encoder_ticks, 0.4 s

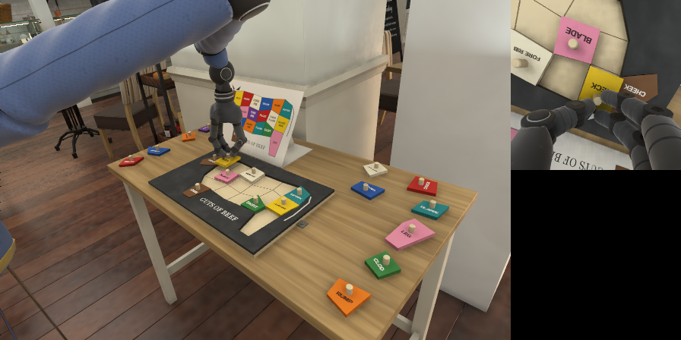R joints -2 110 -11 111 -70 16 52, 517 -693 59, -2 5 -100, 50 87 3, 2, tips 0 -12 176, 15 16 178, -15 8 177. Torso joints 563. Base. Camera -459 -751 529, 87 -2 -49, -8 -99 -10
2020,3300,1921,3316,1254,2234,2640,2,0,-12,176,15,16,178,-15,8,177,563,0,0,2048

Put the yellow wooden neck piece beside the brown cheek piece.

2027,3300,1915,3319,1253,2233,2641,0,0,-11,176,15,12,177,-15,8,177,563,0,0,2048
